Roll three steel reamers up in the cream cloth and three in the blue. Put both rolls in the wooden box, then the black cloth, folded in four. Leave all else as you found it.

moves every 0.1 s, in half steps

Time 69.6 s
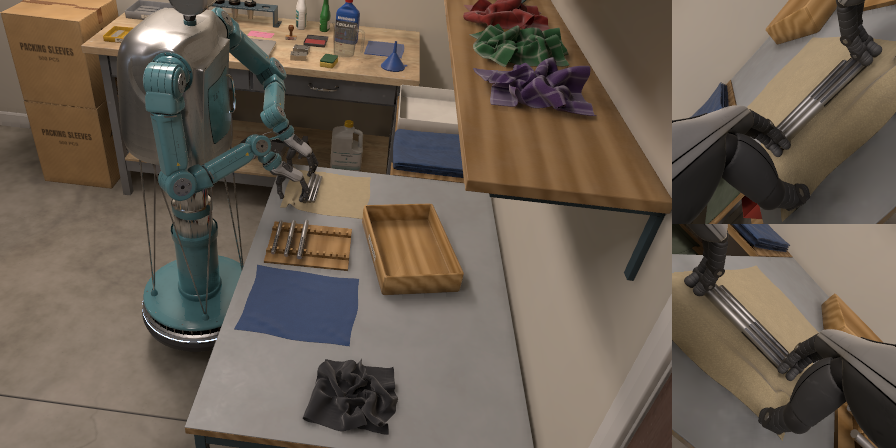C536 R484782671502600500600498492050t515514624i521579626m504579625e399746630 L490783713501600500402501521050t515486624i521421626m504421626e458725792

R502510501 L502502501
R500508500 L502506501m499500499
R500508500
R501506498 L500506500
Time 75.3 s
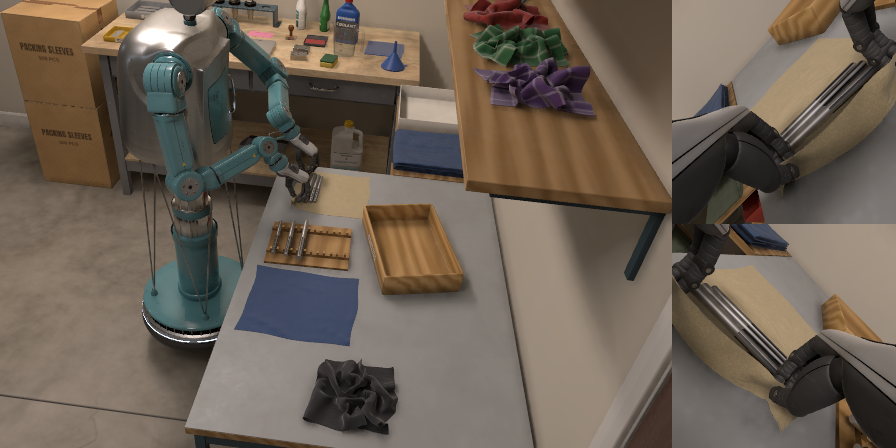C536 R489782670502600500600498492000t516541623i522554624m505552624e405745628 L495782713501600500402501521000t515461623i521446625m504447624e459724791

R508488498m500498499 L508488498
R510488499t501510496 L510488499
R511488497 L513488498
R513488498 L514488500
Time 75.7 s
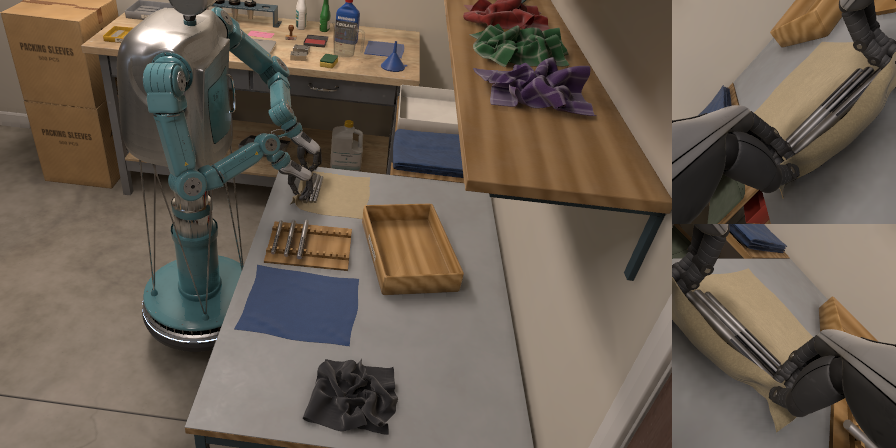C536 R491780670502600500600498492000t516541623i521554624m504552624e407745628 L497780713501600500402501521000t515461623i521446625m504447624e460723791

R515490498 L515488498e513490498
R515490498 L515490498e513490498
R514490497 L513492498
R508494498 L507494500
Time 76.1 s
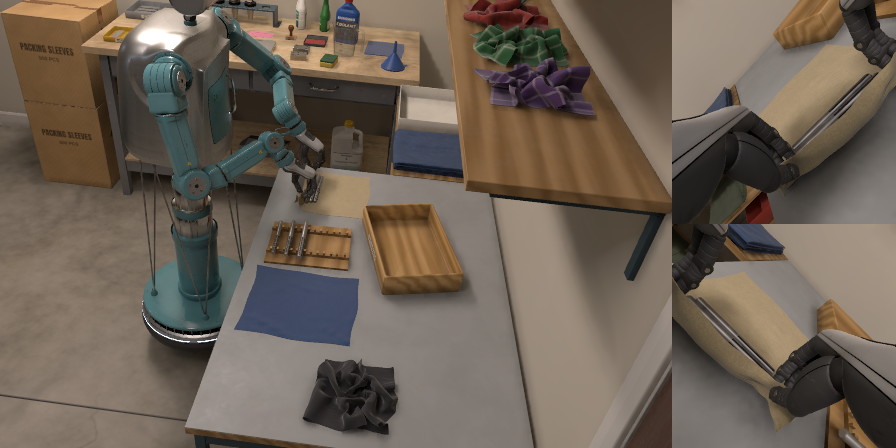C536 R494778669502600500600498492000t516541623i521554624m504552624e410745628 L500778712501600500402501521000t515461623i521446625m504447624e463721790

R506496499 L504496500
hold
hold
hold
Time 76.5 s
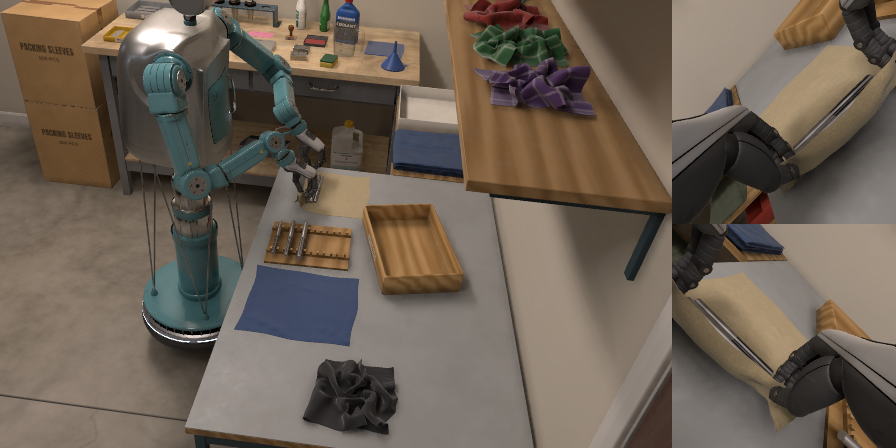C536 R494777669502600500600498492000t516541623i521554624m504552623e411745629 L501777712501600500402501521000t515461623i521446625m504447624e463721790

hold
hold
hold
hold
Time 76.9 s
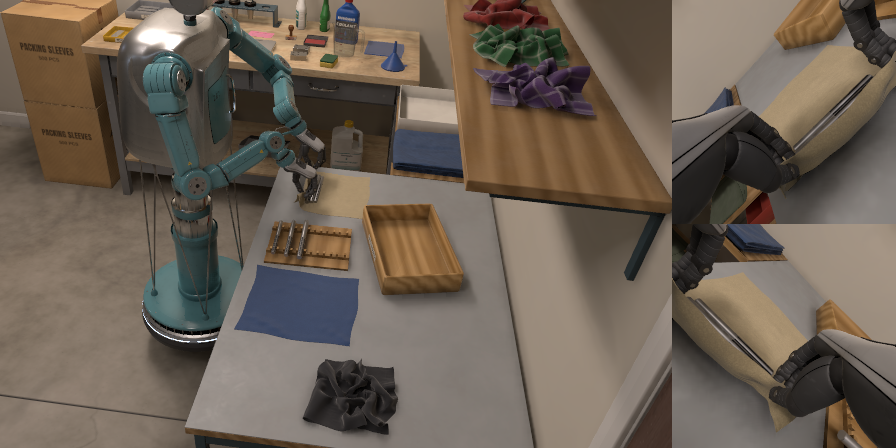C536 R494777669502600500600498492000t516541623i521554624m504552623e411745629 L501777712501600500402501521000t515461623i521446625m504447624e463721790

hold
R503500499499500502500 L503500499
R506500499500500504500 L506500499501500503500
R510500499501500506500e519494495 L510500499501500506500
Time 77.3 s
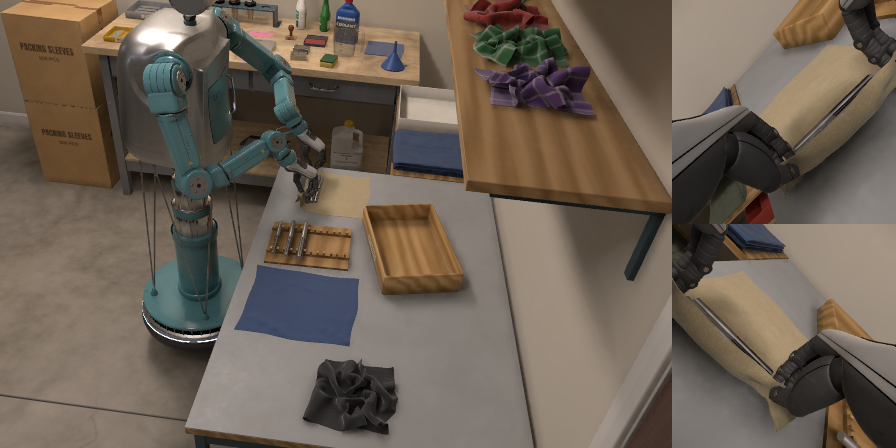C536 R495777669500600500600500492000t516541623i521554624m504552623e412744629 L501777712500600500402500521000t515461623i521446625m504447624e463721790

R513500498500500507500e525490490 L513500498501500506500
R517500496500500507500e532488489 L517500499502500508500
R517500496501500510500e534488491 L518500497503500511500
R518500497501500510500e537488493 L520500498503500511500
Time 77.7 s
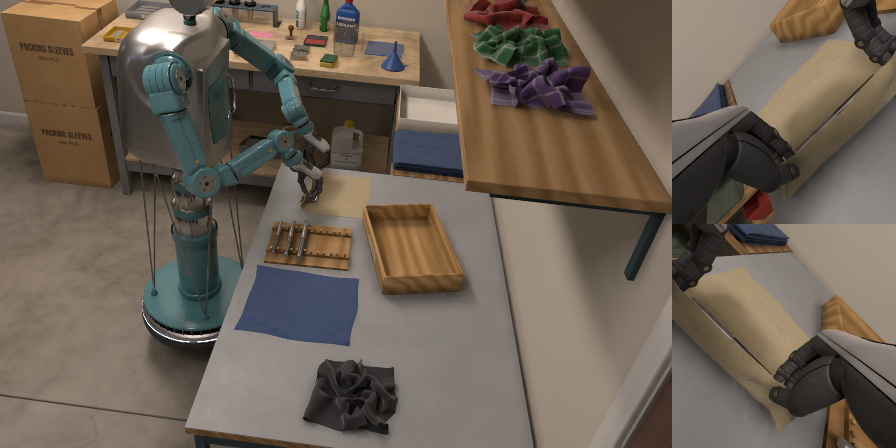C536 R498777668494600500599506492000t516541623i521554624m504552623e418742627 L505777712493600502403493521000t515461623i521446625m504447624e465719788

R521500497500500512500e536486494 L521498497503500511500
R518500497501500510500e535484496 L518500497501500510500
R518498497501500510500e531484496 L518500497502500508500
R517500496501500510500e529488499 L515500498502500508500
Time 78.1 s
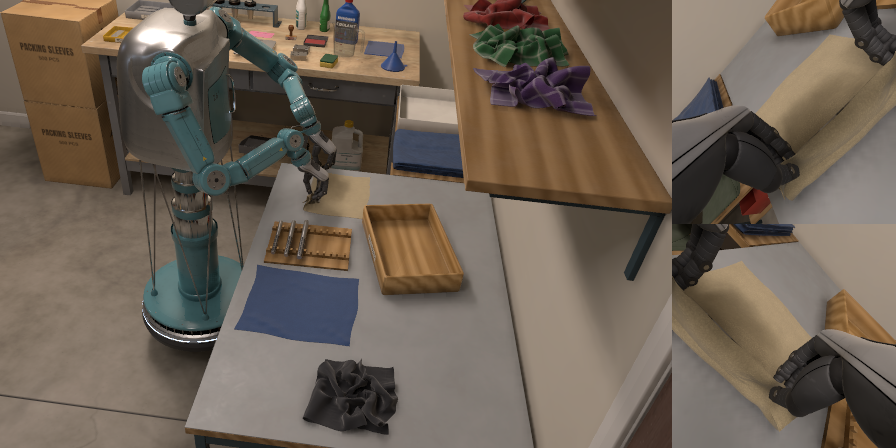C536 R502777668486599500599514492000t516541623i521554624m504552623e426739626 L508777711486599503403486521000t515461623i521446625m504447624e468718786

R515500498501500510500 L517500499502500508500
R517502499502500508500 L517502499502500508500
R518502497501500510500 L518502497503500511500
R519502495501500510500 L518502497503500511500i499509497
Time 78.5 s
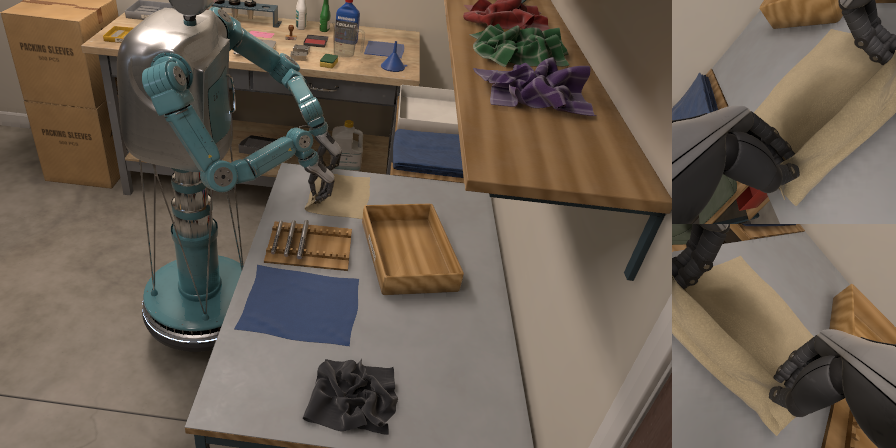C536 R505778667479598501597521492000t516541623i521554624m504552623e431737627 L512778711479598505405478521000t515461623i521446625m504447624e471716783

R518502497501500510500 L518502497502500508500
R515502498502500508500 L515502498502500508500
R514502500502500508500 L514502497502500508500
R513502498500500507500 L513502498502500508500i500509496
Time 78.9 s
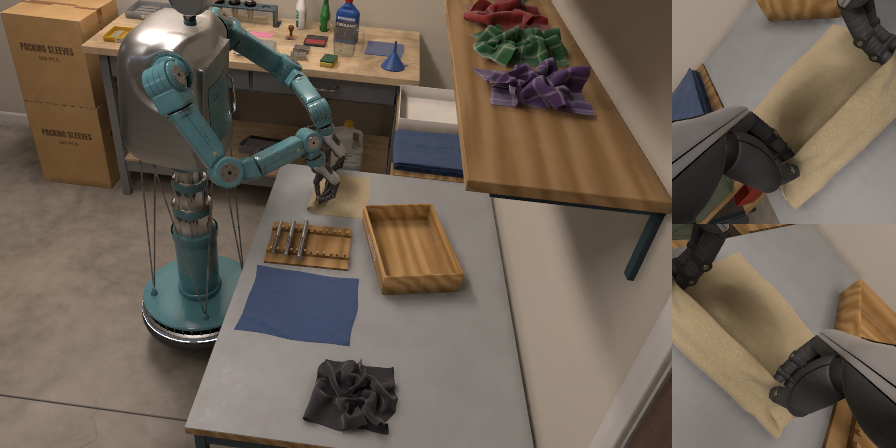C536 R508778667472596502596528493000t516541623i521554624m504552623e436735629 L515778711473596506406472521000t515461623i521446625m504447624e473715779

R511502497499500506500 L513502498501500506500
R508502498500500504500 L508502498500500504500
R506502499 L506502499501500503500
hold
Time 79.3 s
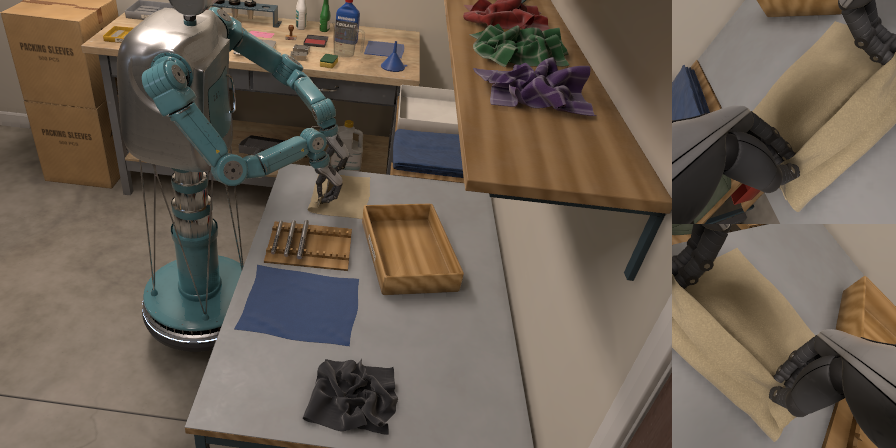C536 R510778666469595502595531493000t516541623i521554624m504552623e438733631 L516778710470595507407469520000t516461623i521447625m504447624e474715777

R502500501
hold
hold
hold
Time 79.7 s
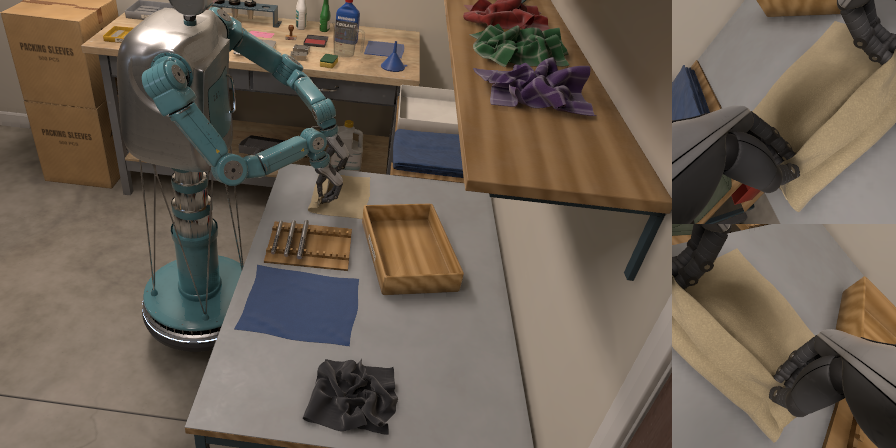C536 R510778667470595502595530493000t516541623i521554624m504552623e439733631 L516778710470595507407469520000t516461623i521447625m504447624e474715777

hold
hold
hold
hold
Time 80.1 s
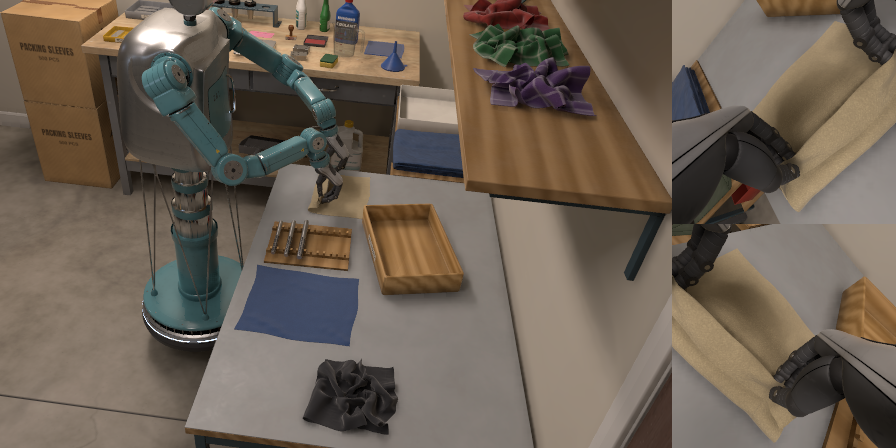C536 R510778667470595502595530493000t516541623i521554624m504552623e439733631 L516778710470595507407469520000t516461623i521447625m504447624e474715777

R503500499501500503500 L502500501
R506500499 L504500500501500503500
R510500499501500503500 L510502499
R514502497501500503500 L514502497500500504500
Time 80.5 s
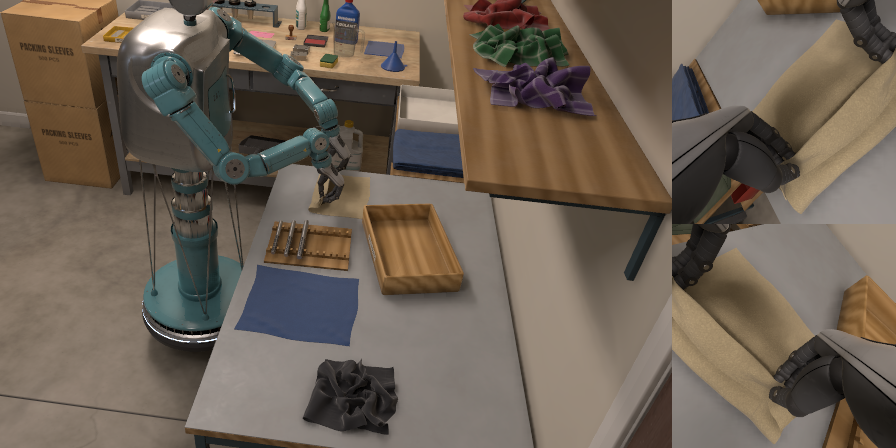C536 R511778666468595503594532493000t516541623i521554624m504552623e440732631 L517779710468595507408468520000t516461623i521447625m504447624e474714776

R517502496500500504500 L517502496501500506500
R518502497500500504500 L521502497501500506500
R520502498501500506500 L521502497501500506500
R520504498501500506500 L521502497
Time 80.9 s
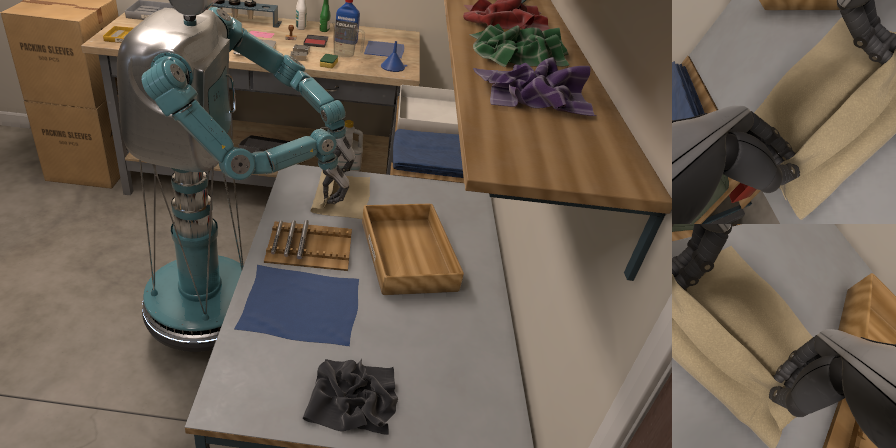C536 R515779666464593503593536493000t516541623i521554624m504552623e444729633 L521779710464593508409463520000t516461623i521447625m504447624e476713772

R519504495 L518502497
R517504496499500502500 L515504498501500503500
R515504498 L515504498
R514504500 L515506498500500500500
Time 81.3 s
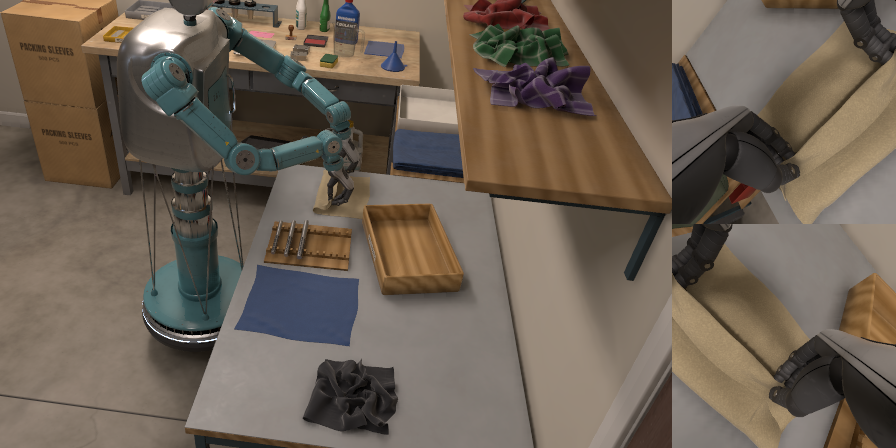C536 R518780665462593503592538493000t516541623i521554624m504552623e447726635 L525780709463592508410462520000t516461623i521447625m504447624e477712768

R515506498 L515506498
R515506498 L514506500
R514508497 L513508498
R513506498 L513508498
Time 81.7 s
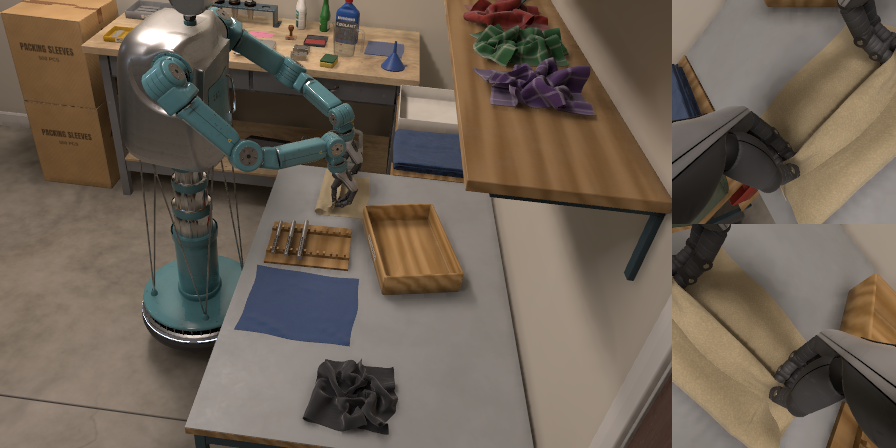C536 R521781665463593503592538493000t516541623i521554624m504552623e450724637 L528781709463593508410462520000t516461623i521447625m504447624e477712765

R513506498 L513506498
R510506499 L511506497
R507504500 L508504498
R506502499 L506502499
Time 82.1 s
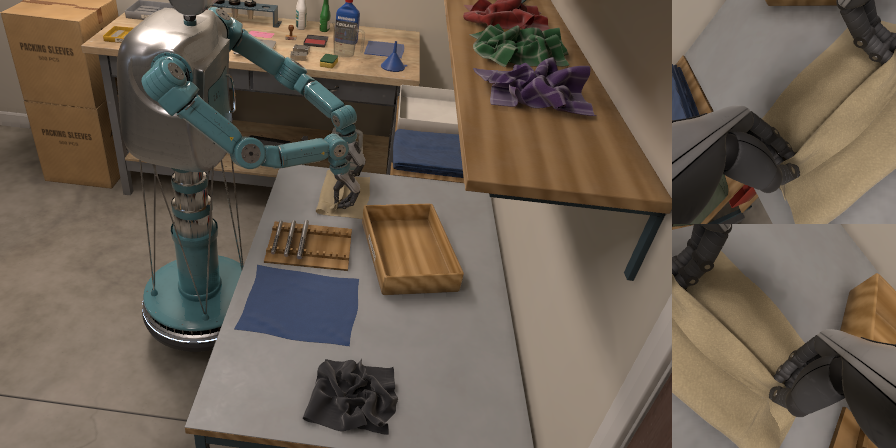C536 R523782665463593503592538493000t516541623i521554624m504552623e451723638 L530782708463593508410462520000t516461623i521447625m504447624e477712762

R503502499
hold
hold
hold
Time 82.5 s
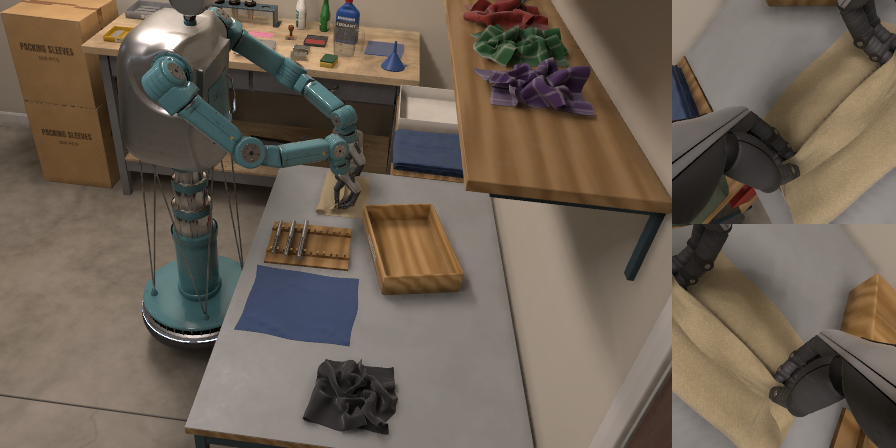C536 R524783665463593503592537493000t516541623i521554624m504552623e452722638 L530782708463593508409462520000t516461623i521447625m504447624e478712762

hold
hold
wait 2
Rt500504498i499497498m500502500 Lt501493497i499504498m501500499
Rt500494501i500506501m500509502 Lt500503500i500494500m500492501
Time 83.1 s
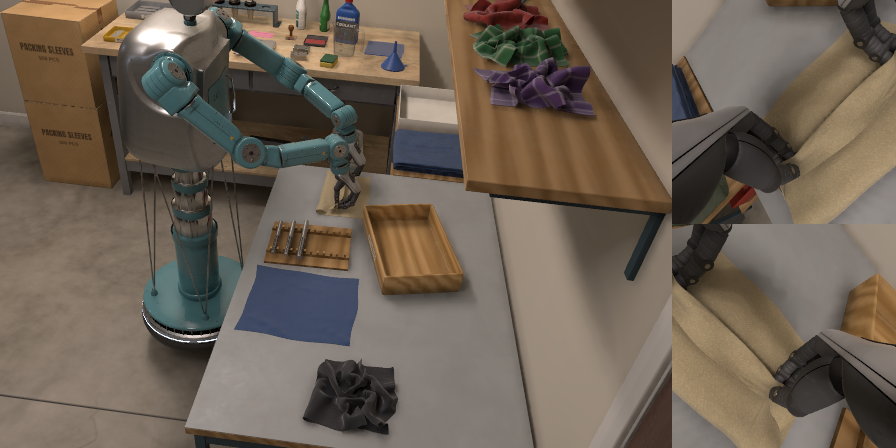C536 R524783665463593503592537493000t516541622i521554624m504552623e451723638 L530783708463593508409462520000t516461623i521446625m504447624e478712762

Rt499487502i500511501m500514502 Lt499511501i500488501m500488501
Rt500486502i500512501 Lt499513501i500487501m500489501
Rt500491501i500507500 Lt500509501i500492500
Rt500497500 Li500497500
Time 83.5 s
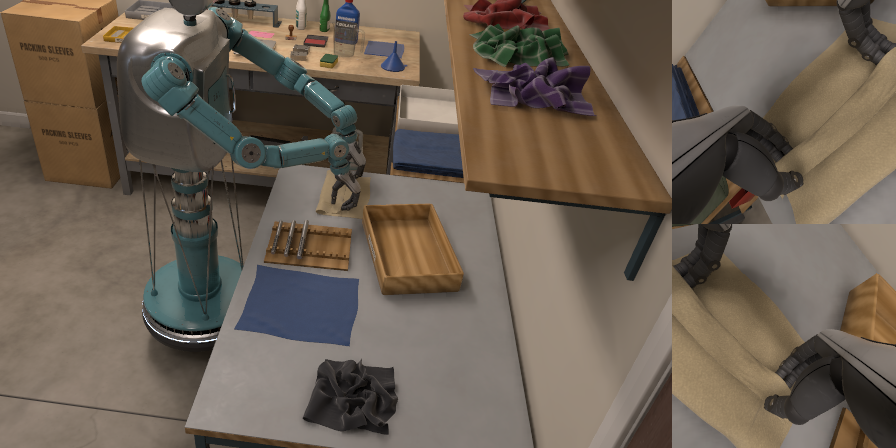C536 R524783665463593503592537493022t515528624i521565625m504565625e451723638 L530782708463593508409462520023t515472624i521435625m504435625e478712762

Ri500502501
Ri500502501m500501500
hold
Ri500503501 Li500498501
R498500499 L499500502
hold
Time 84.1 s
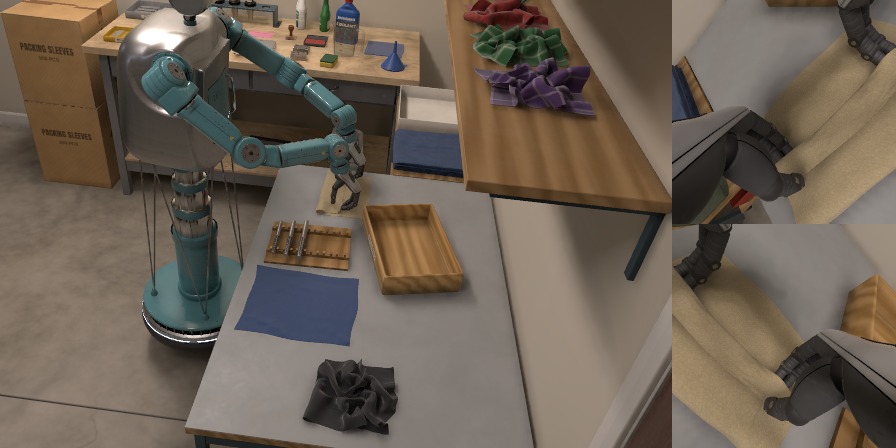C536 R523782665463593503593537493024t515527624i521566626m504566625e451723638 L530782708463593508409463520024t515473624i521434626m504434625e478712762

R498498499i500503500 L497498501
R498494499499500497500 L499496502499500497500
R498490499500500496500 L499490502499500494500i500499500
R497486498500500493500i500499500 L496486502499500494500i500501499
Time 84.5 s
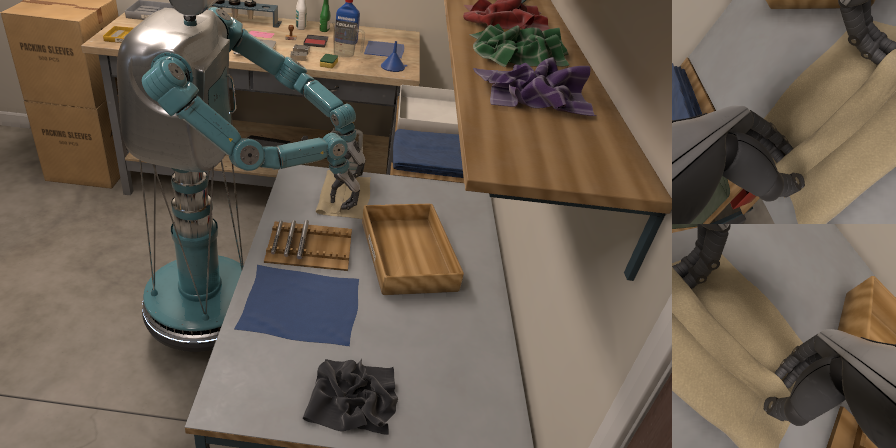C536 R523781664464593502593536493025t515527624i521568626m504566625e450724637 L530782709465593508409464520025t515473624i521433626m504434625e477712764

R497484498500500493500 L496484502500500493500e502492523
R496484500500500493500i500498500 L497484505498500492500
R494482501499500490500 L496480510496500491500
R491480504499500490500 L494480517497500489500
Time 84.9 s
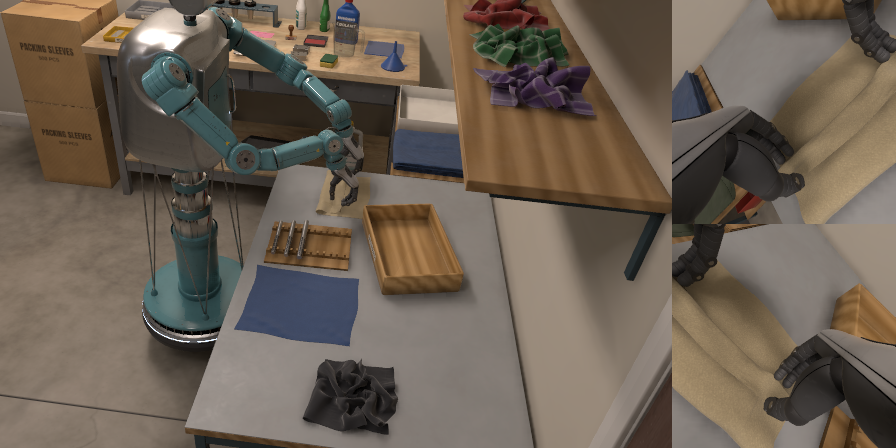C536 R523778664471596502595529493024t515527624i521566626m504566625e447727634 L529778710471596506407470521025t515473624i521434625m504434625e477711770

R485476509498500487500 L493474526498500487500
R481474512500500486500 L489470533497500486500
R478474512500500486500 L488470538497500486500
R477474514498500485500 L487470539497500486500
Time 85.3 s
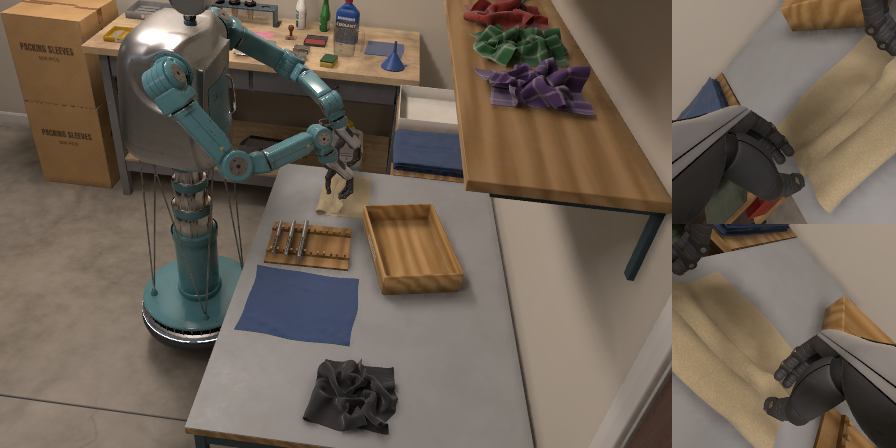C536 R519772666481598502598519493024t515527624i521566626m504566625e442731631 L528772716481598504404481521024t515473624i521434625m504434625e475711782

R478476512500500486500 L490472539497500486500
R481478512500500488500 L491476534497500489500
R486484508498500492500 L493482526498500492500
R490490505499500494500 L494490517499500494500
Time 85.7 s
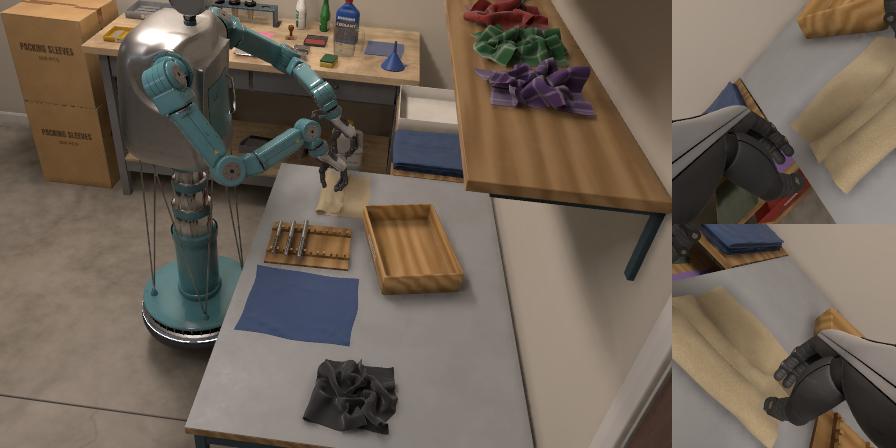C536 R515768669490599501599510492024t515527624i521566626m504566625e437734630 L526766723490599502403490521024t515473624i521434625m504434625e471709792

L497496508
hold
hold
hold
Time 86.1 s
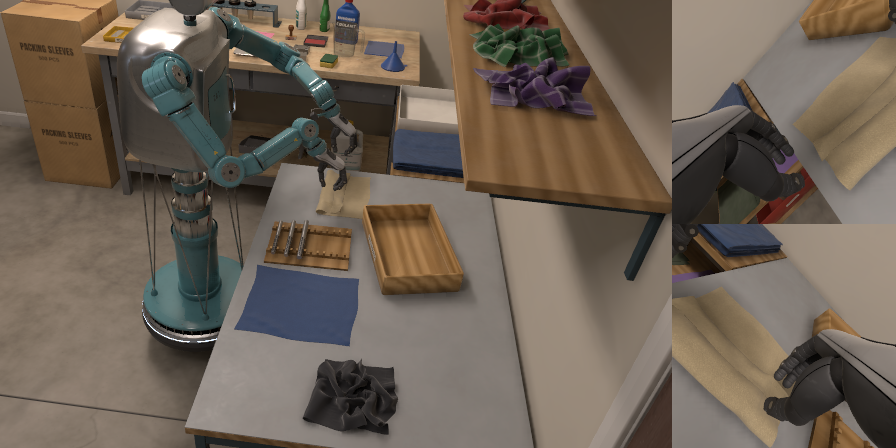C536 R515767669491600501599509492024t515527624i521566626m504566625e437734629 L526766724491600502403491521024t515473624i521434625m504434625e471709793

Li500499500
Lt515494500i501488502m500495502
Lt538477492i502464498m499472505
Lt548458477i504441485m500440496
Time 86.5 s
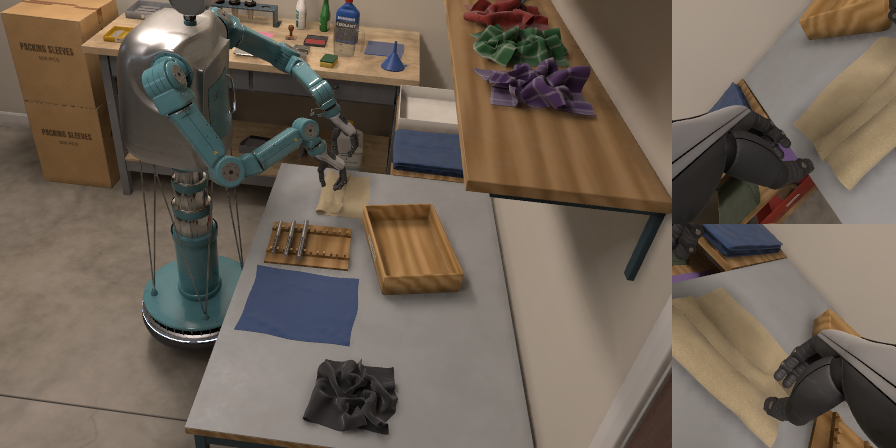C536 R515767669491600501599509492024t515527624i521566626m504566625e437734629 L526766724491600502403491521034t543460622i523408626m504415630e471709793

Lt534445462i504441473m500428479
Lt502443456i503465479m501450478
Lt488462470i501486489
Lt488483487i501493492m500490491
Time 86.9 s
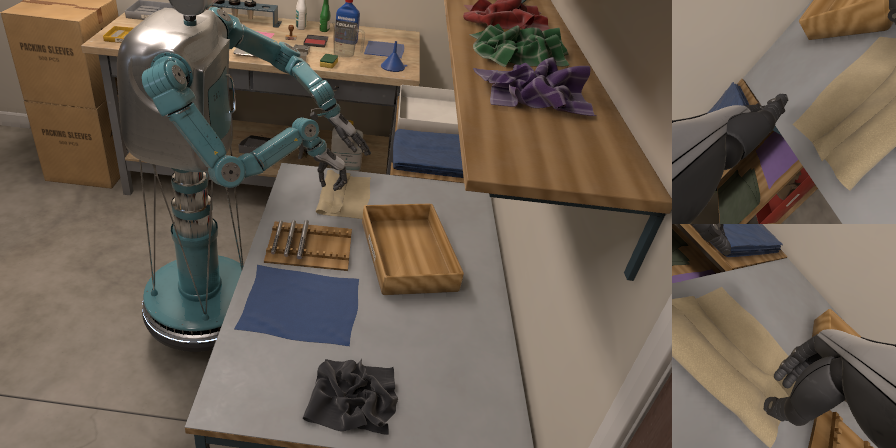C536 R515767669491600501599509492024t515527624i521566626m504566625e437734629 L526766724491600502403491521027t560399575i526361602m504353609e471709793

Lt494494496m500493493
Ri500501500
Rt515505500i501513501m500505502 Lt498499501
Rt539524492i502536498m499519504 Lt501501501i500499500m500499498
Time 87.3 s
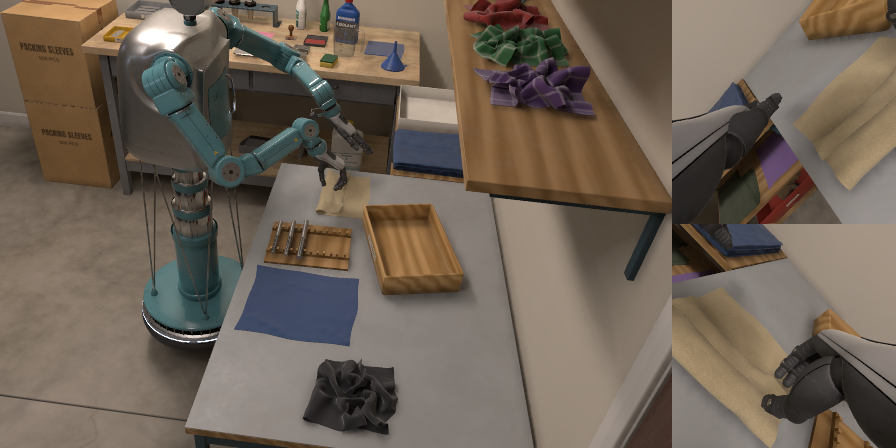C536 R515767669491600501599509492025t519528624i521570626m504568626e437734629 L526766724491600502403491521029t556396573i527357597m504347603e471709793

Rt549543477i504561483m499551500 Lt501501501m500500499
Rt534556462i504558474m500575479
Rt502556456i503538476m501561473 Lt498499500
Rt487537471i502516486m501532478
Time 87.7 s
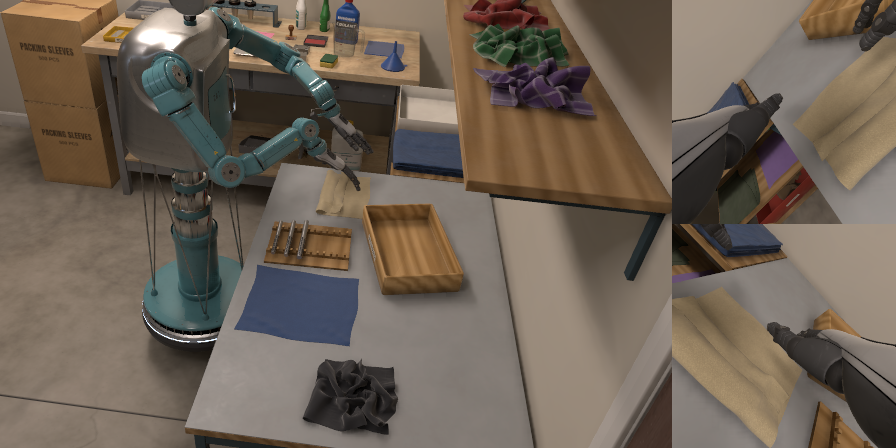C536 R515767669491600501599509492034t567594581i526640601m504647608e437734629 L526766724491600502403491521030t557396574i527356597m504347602e471709793

Rt488516488m500511490
Rt493505498m500504496 Lt501501500
Ri500499500 Lt501501500
R497502501499498497500i500503496e500496488 L496502500499502497500t499500500
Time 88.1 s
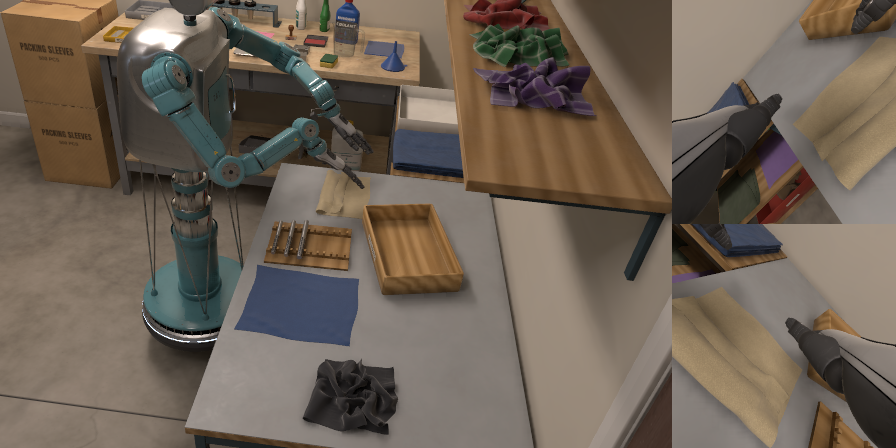C536 R515767669491600501599509493027t556604575i526639603m504653602e437734629 L526766724491600502403491521030t556397574i527356597m504347602e471709793

R493504500500498496500e497498479 L490504496t499500500
R486506500501496494500e485504479 L483508494497504493500
R479512499501494491500 L476512490496508491500
R474514500501490487500 L469516490496510488500
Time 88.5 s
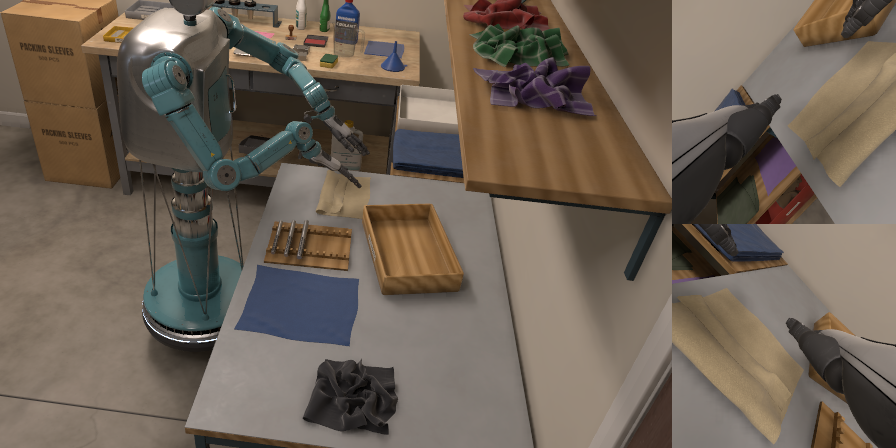C536 R512769669497600501600503496028t556604575i526640601m504653602e434735625 L522768723497600500403497526030t555396574i527356597m504347602e469711795

R467518501502490485500 L465518488495510485500
R465522499501488484500 L459522486493512484500
R462524500502488482500 L456526484493512484500
R460524501502486482500 L454528483493512484500
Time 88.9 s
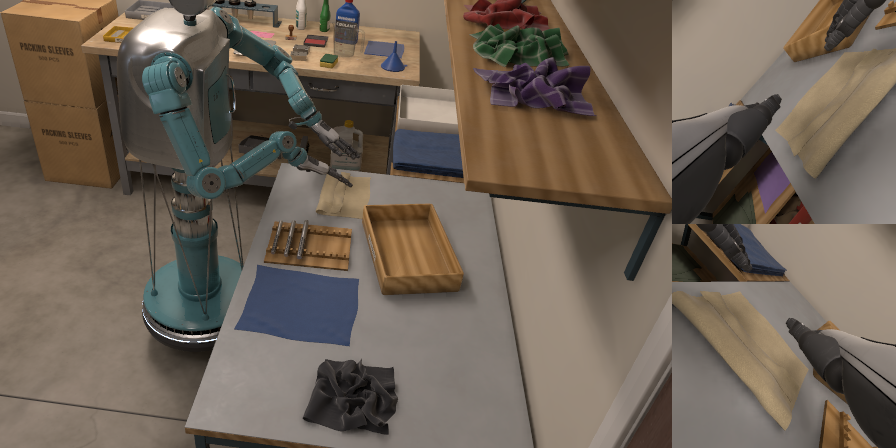C536 R506773669508600502600492504028t556604575i526640601m504653602e423738619 L515772720507600496406508533030t555396574i527356597m504347602e463715799

R460524501502486482500 L454526483493514481500e470520514
R461526499503486480500 L454528483493514481500
R461528499503488480500 L456530484493514484500
R462528500502488482500 L457528485493512484500
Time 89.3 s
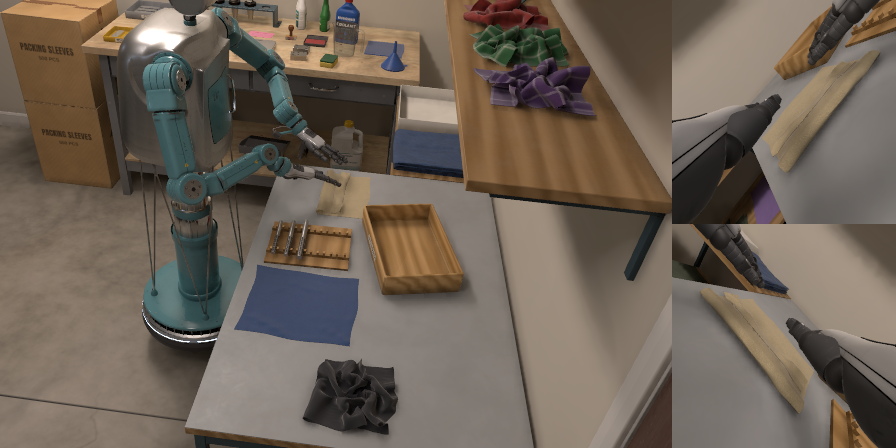C536 R497779669523597505596476515028t556604575i526640601m504653602e410740613 L504778716520597489412523542030t555396574i527356597m504347602e456720801

R467526501501488484500 L461526487493510484500
R471526501501490487500 L466528491494510487500
R474524500501492491500 L472526492496508491500
R481522500500494493500 L479524492497506493500
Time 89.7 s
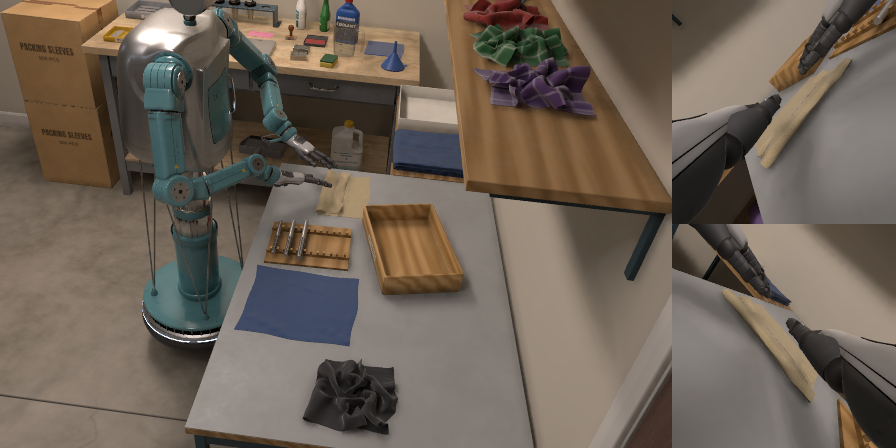C536 R491784670532595508592468521028t556604575i526640601m504653602e401740611 L498784713528595484418532547030t555396574i527356597m504347602e449725802

R488520500 L485520493498504496500
R494520499501500498500 L492520497499502497500
R497518501501500498500 L497518501
R497518501e500500500 L499518502
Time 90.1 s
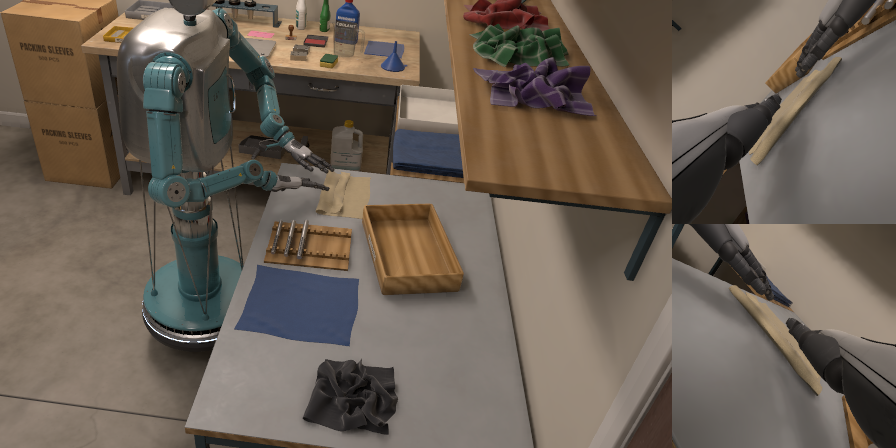C536 R490788670533594508591466522028t556604575i526640601m504653602e398741611 L496788713530594483419534548030t555396574i527356597m504347602e446727801

R500518500e502500501 L499518502
R500516500 L500516500
R500514500 L500514500
R498510499 L500510500
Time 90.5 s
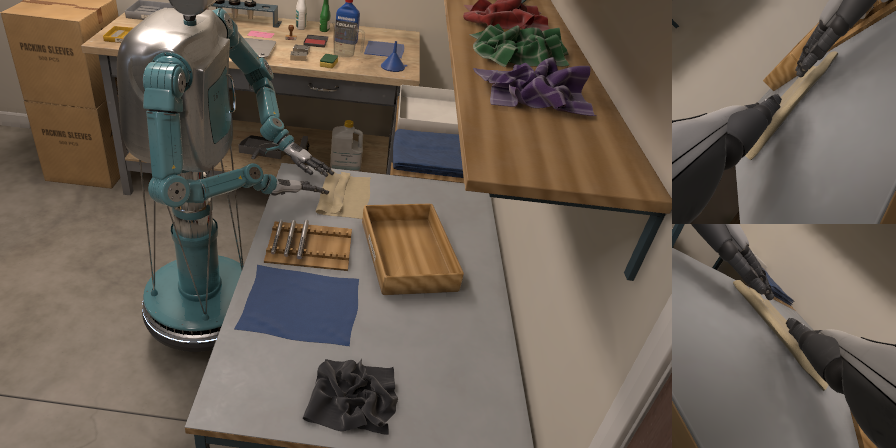C536 R490791670533594508591466522028t556604575i526640601m504653602e398741612 L496791713530594483419534548030t555396574i527356597m504347602e445728800

R500506500 L500508500
R500504500
hold
hold
R500502500 L498502499
